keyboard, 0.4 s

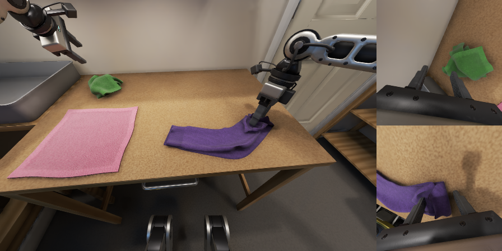R 235 293 307, -16 97 -16, 71 23 67, 66. L -409 157 523, -6 75 66, 25 66 -71, 55. Base. Head 0 47. Camera 423, 0 73 68, 100 0 0

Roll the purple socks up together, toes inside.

R> a1 f1 s1 x40
